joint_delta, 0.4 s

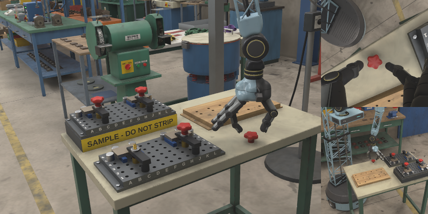R joints -19 66 -3 126 -13 -13 -4, 466 108 54, 1 0 -100, 83 56 1, 58, tips 0 -41 175, 30 124 157, 0 40 178, -30 123 159. Torso joints 840. Camera -29 1169 570, 60 -72 -35, -78 -63 -6

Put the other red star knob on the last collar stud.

R500532498479499490497501t500500500i500499500m500500500r500503497
